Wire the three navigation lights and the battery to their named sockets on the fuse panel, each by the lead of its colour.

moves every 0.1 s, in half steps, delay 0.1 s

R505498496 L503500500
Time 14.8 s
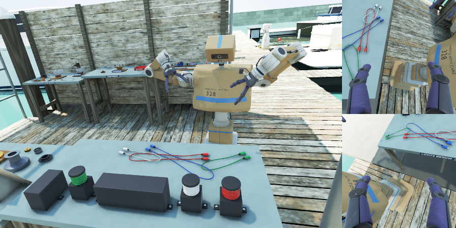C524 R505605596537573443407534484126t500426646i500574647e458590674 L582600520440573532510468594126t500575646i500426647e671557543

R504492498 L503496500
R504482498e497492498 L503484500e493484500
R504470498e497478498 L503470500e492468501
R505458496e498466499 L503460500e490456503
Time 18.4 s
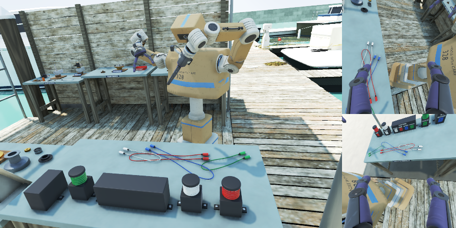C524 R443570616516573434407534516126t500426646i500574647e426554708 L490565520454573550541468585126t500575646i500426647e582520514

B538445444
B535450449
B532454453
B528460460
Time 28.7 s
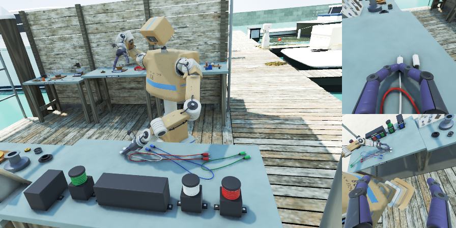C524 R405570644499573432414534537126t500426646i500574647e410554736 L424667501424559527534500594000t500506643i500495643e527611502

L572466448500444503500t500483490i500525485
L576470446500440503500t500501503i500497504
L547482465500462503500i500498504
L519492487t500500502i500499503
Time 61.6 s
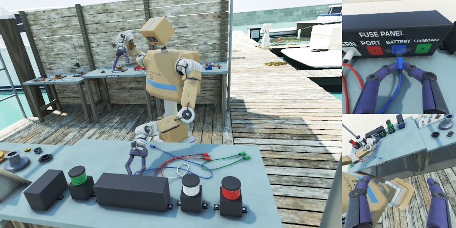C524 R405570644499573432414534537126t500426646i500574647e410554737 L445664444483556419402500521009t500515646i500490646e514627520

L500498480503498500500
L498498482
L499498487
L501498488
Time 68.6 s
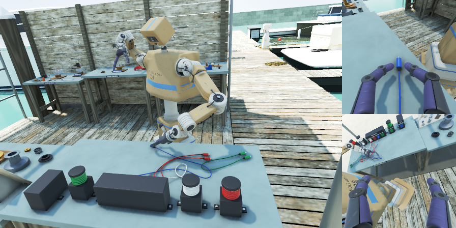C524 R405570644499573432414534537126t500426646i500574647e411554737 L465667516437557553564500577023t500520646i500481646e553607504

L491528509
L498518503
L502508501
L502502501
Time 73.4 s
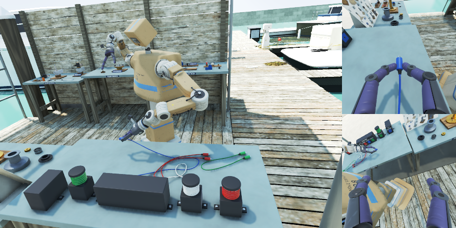C524 R373570656493573432417534545126t500426646i500574647e387554748 L414649511420557519524501597009t500514646i500489646e524599506

B544458477
B538464480
B533469483
B524478488
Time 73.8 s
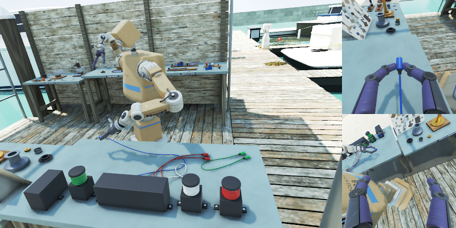C524 R352570666489573433420534550126t500426646i500574647e372554757 L384649519421557524530501596009t500514646i500489646e494598507

B514487493
hold
hold
hold
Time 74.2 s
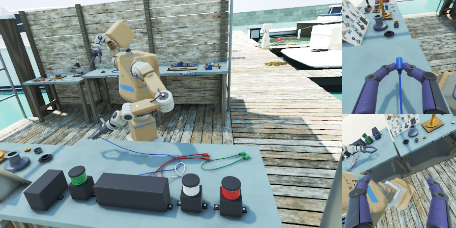C524 R349569668488573433421534551126t500426646i500574647e369554759 L379649520421557525531501595009t500514646i500489646e488598507

hold
hold
hold
hold
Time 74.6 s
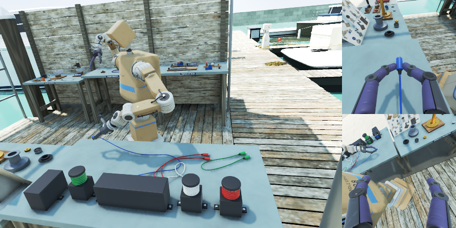C524 R348570668488573433421534551126t500426646i500574647e369554759 L378649520421557525531501595009t500514646i500489646e488599507

hold
hold
hold
L497498493500498500500
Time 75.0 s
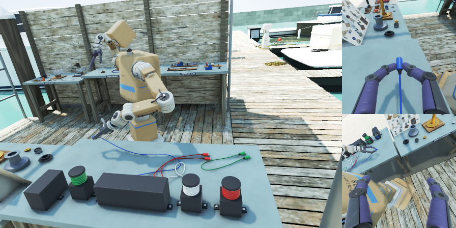C524 R348570668488573433421534551126t500426646i500574647e369554759 L378649520421557525531501595009t500514646i500489646e488598507

L493498483500496503500
L487498471501486506500
L482500460501472508500
L480504453502458511500
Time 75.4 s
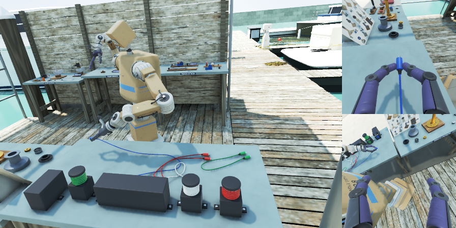C524 R348570668488573433421534551126t500426646i500574647e369554759 L375650514417554517520501598009t500514646i500489646e488602509

L477504449499448514500t500481491i500527486
L476504448499442514500t500477488i500531481
L474504447498440513500t500474486i500536477
L474504447497442510500t500471483i500540472
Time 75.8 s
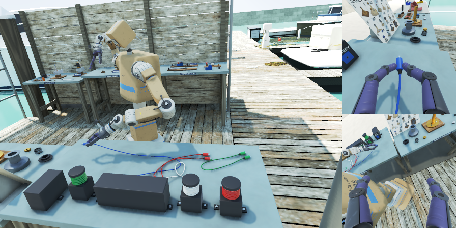C524 R348570668488573433421534551126t500426646i500574647e369554759 L370651502413545483481501598009t500514646i500489645e487616519

L475506445497442508500t500468480i500543467
L475508445498440503500t500465477i500546462e433580570
L474510447500440500500e411572569
L474512447501440498500i500546463e388560563
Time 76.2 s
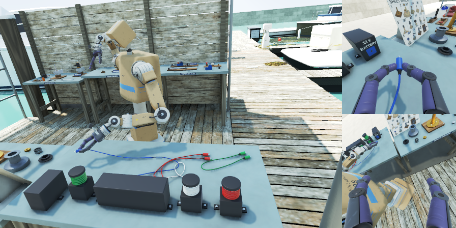C524 R348570668488573433421534551126t500426646i500574647e369554759 L364653489426543448443501582008t500513645i500489645e474632532

L474514447505440496500t500466478
L474516447507440493500
L475516445510440493500
L479516448510444493500
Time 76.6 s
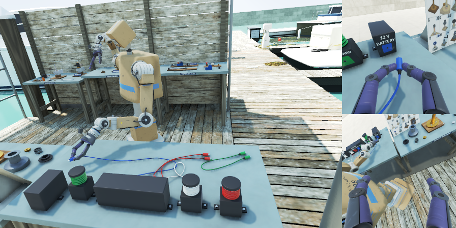C524 R348570668488573433421534551126t500426646i500574647e369554759 L359657477455548425414500551008t500513645i500489645e446637540

L480516449511448495500
L485518452510460497500
L487518456507470497500
L494512471504484498500
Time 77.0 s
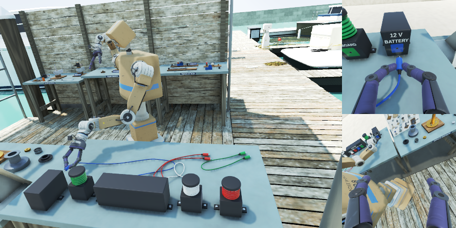C524 R348570668488573433421534551126t500426646i500574647e369554759 L356662466480555419403500524008t500513645i500489645e423629542

L498504486
Lt500468480i500544466
Lt500473485i500539474
Lt500478489i500532481
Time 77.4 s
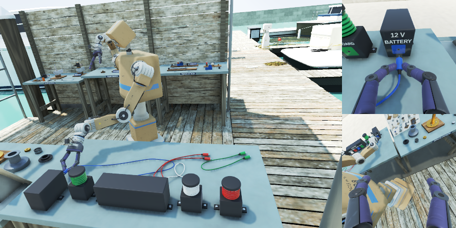C524 R348570668488573433421534551126t500426646i500574647e369554759 L356663465482555419402500521009t500514645i500489645e420627542

Lt500484493i500524488
hold
L504498498
hold
hold
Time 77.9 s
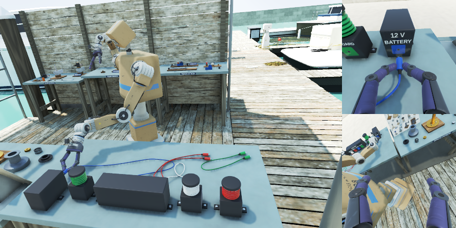C524 R348570668488573433421534551126t500426646i500574647e369554759 L356663464482555419402500521009t500515646i500489646e421627542

hold
hold
hold
L504496498
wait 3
L502500494
L501502486502500501500
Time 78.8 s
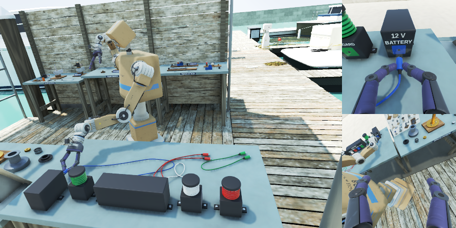C524 R348570668488573433421534551126t500426646i500574647e369554759 L356663464482555419402500521009t500515646i500489646e421627541

L500502480503500500500
L499502477
L499500477
L500498483
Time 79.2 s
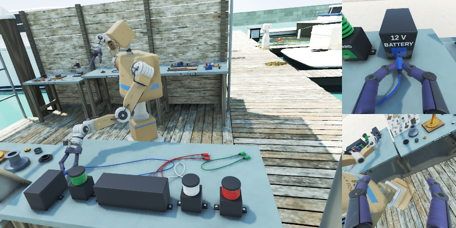C524 R348570668488573433421534551126t500426646i500574647e369554759 L355664460483556419402500521009t500515646i500489646e419625540

L501498488502500501500
L500498490
L499498487
L501496486t500481491i500527485
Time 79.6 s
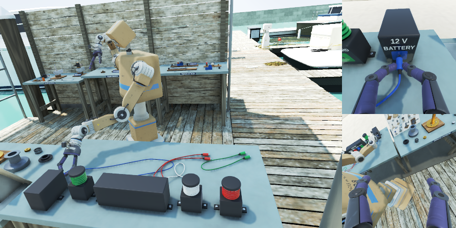C524 R348570668488573433421534551126t500426646i500574647e369554759 L354664457483557420402500521009t500514646i500489646e418623539

L500496483t500477488i500532481
L501496478t500474486i500536477
L500498476t500471483i500540472
L500498473t500468481i500543468
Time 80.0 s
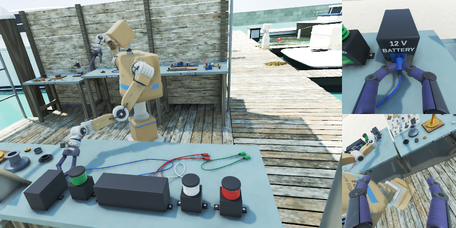C524 R348570669488573433421534551126t500426646i500574647e369554759 L354664456482557420402500521009t500514645i500489645e417622538

L500496473t500465477i500546464
L500498476
hold
Lt500466478
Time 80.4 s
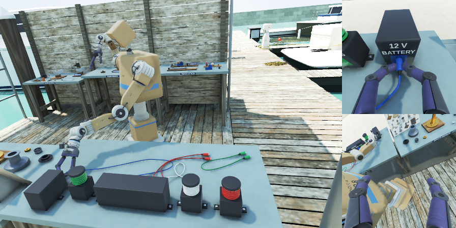C524 R348570669488573433421534551126t500426646i500574647e369554759 L354664455482558420402500522008t500513645i500489645e416621537

hold
hold
L504496488
L505496496
L507496500e510506497
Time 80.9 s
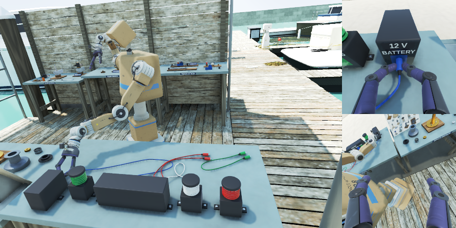C524 R348570668488573433421534551126t500426646i500574647e369553759 L354664455482557420402500521008t500513645i500489645e417622537

L508496503
hold
L506496502500500500500
hold
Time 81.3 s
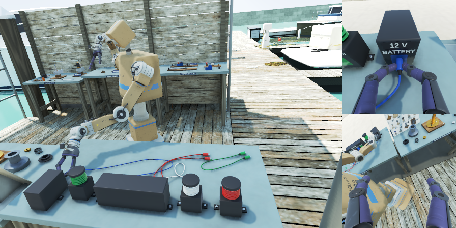C524 R348570668488573433421534551126t500426646i500574647e369554759 L354664455482557420402500522008t500513645i500489645e418623537

hold
R501500498497506493500t500505500i500494500 L506498499t500473484i500537475
R498504496494512484500t500512500i500488500 L505498496t500490496i500514494
R493504490492520470500t500512500i500489500 Lt500501500i500499500
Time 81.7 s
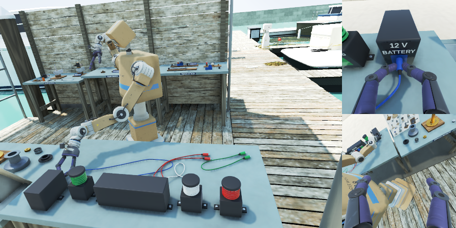C524 R348570668489572432425539553119t500431646i500567647e367556758 L354664455482557420402500522009t500514645i500489645e418623537

R488502482490528459500t500510499i500490499 L504496498t500503500i500497500
R486500475489536447500t500507500i500489500 L504490501t500503500i500497500
R484498474487542439500t500505500i500489500 L505480506
R482500477486546433500t500505500i500488500 L512464521497506500500i500497500
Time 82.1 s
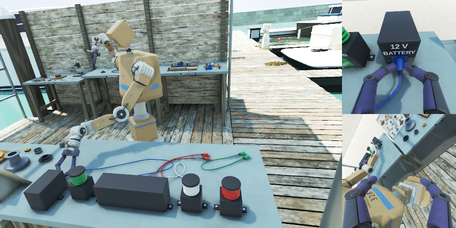C524 R344571663499569428460566564094t500443646i500554647e363556757 L354662456482557420402500521016t500518645i500486645e419623537

R481502479488546435500t500506500i500489500 L517452534493516503500i500496501
R481504479491544434500t500507500i500489500 L525450548488532506500t500501500i500496501
R478508479493544431500t500508500i500488500 L531452552484546508500
R477510481494544429500t500508500i500488500 L539454552485554511500t500501501e648548503
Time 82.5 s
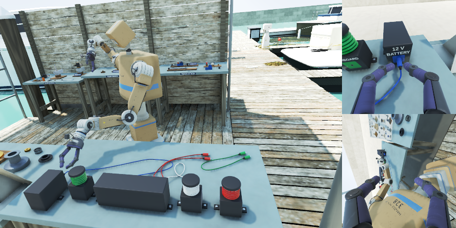C524 R339572659507562422519576562073t500451646i500541647e358560755 L358652465463550422409499542020t500519645i500482646e437633538

R477512484495544432500t500508500i500488500 L537454551486554512500e645528504
R475516487496544430500t500508500i500488500e455558477 L539454552486558512500t500501500i500499500e642512501
R472518487498544432500t500508500i500488500 L539454552489558512500e633492490
R474522491500542431500t500512500i500493500 L543456553494558508500e619466465
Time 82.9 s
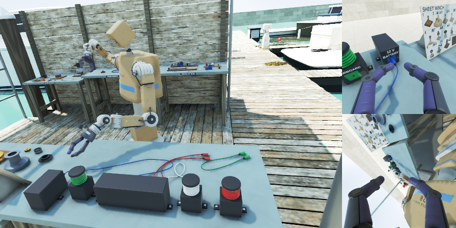C524 R333575655512555417570554546049t500461646i500527647e350570751 L365643476432539438432498573022t500520646i500481646e466636537

R474524491500542428500t500512500i500494500e485542487 L545456554496560505500
R473528493500542428500t500512500i500496500e496540492 L545460554500562500500
R474530496500542431500t500506500i500498500e506534499 L543462553504562495500
R473532500501542430500t500510497i500483494e505538496 L543460553503560492500
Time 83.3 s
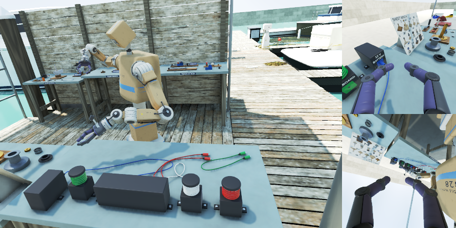C524 R327581654513548413598509519029t500475646i500521647e348579749 L373634488412538471468499595023t500520646i500481646e486622525

R473538503503542428500t500505500i500499500e507536497 L544458552501560488500
R475540504503540428500t500511497i500485495e510532500 L540460546501552488500
R475542507503540428500t500521491i500474486e514534501 L535464540501544488500
R477544511503540428500t500499501i500506502e518532503 L530472534500532493500
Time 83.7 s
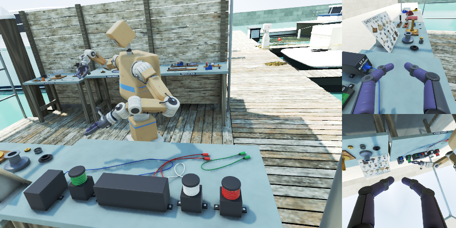C524 R321590654511542410589456490000t500488642i500504641e350587748 L381626498411545504505501600023t500520646i500481646e493606515

R479548512504540429500e516530502 L522478524501518496500
R479552515504540429500e519532501 L514486515500508497500
R483552517503540431500e524528505
R485556521503540428500e525530503
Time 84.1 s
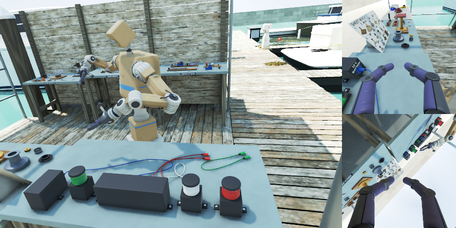C524 R316601657506540408548419468021t500481646i500518647e355594749 L384624502412547511513501599023t500520646i500481646e495603514

R488558523503540428500e526532502
R488560526504542429500e530524507
R492562529504542429500e531520508
R497566532503542428500
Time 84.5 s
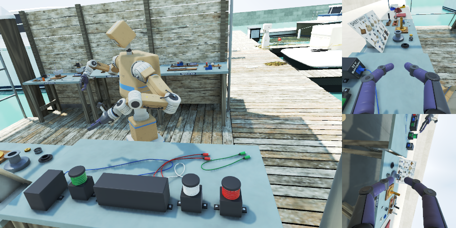C524 R313615662499540408489409460022t500480646i500519647e361600750 L384624502412547511513501599023t500520646i500481646e495603513

R503566534503542431500e537520507
R505568538503542431500e539516508
R508568540503544431500e538518505
R511568543503544431500e540512509
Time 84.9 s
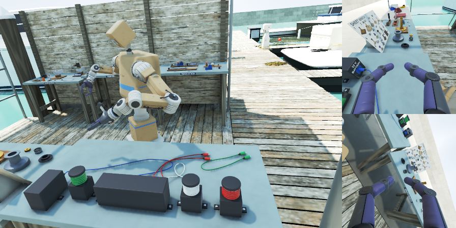C524 R313630670492544410435430471022t500480646i500519647e369605751 L384624502412547511513500599023t500520646i500481646e495603513

R516570546505544432500e542506510
R523570551505546432500e544510507
R526568553504546434500e545512503
R525566550503544441500e540500509
